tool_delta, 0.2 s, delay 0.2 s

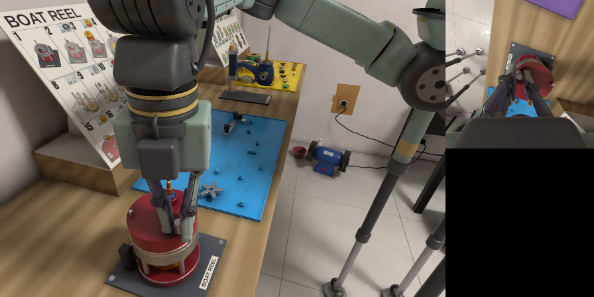R -53 252 225, 0 100 0, -100 0 2, 12. Camera 387, 1 55 84, 100 -1 0

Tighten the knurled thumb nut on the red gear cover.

R500500498499499500515
